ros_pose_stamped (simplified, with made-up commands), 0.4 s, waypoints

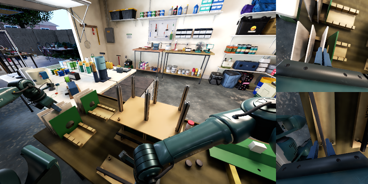R 225 45 97, 0 0 -100, 100 -1 0, 24. L 364 643 184, 34 -3 -94, -10 -100 0, 3. Base. Head 19 31. Camera 115 30 570, 81 28 -51, 33 -94 0
right_pose: {position: {x: 0.2255, y: 0.0454, z: 0.0965}, orientation: {x: -0.710, y: -0.704, z: 0.002, w: 0.000}}
right_gripper: {position: 0.0244}
left_pose: {position: {x: 0.3641, y: 0.6434, z: 0.1840}, orientation: {x: 0.983, y: -0.048, z: 0.176, w: 0.009}}
left_gripper: {position: 0.0030}
base: {forward: 0.0000, left: 0.0000, turn_left: 0.000}
head: {pan: 0.337, tilt: 0.534}

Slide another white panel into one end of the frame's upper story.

right_pose: {position: {x: 0.2254, y: 0.0453, z: 0.0966}, orientation: {x: -0.710, y: -0.704, z: 0.002, w: 0.000}}
left_pose: {position: {x: 0.3795, y: 0.6142, z: 0.3437}, orientation: {x: 0.983, y: -0.048, z: 0.176, w: 0.009}}
left_gripper: {position: 0.0004}
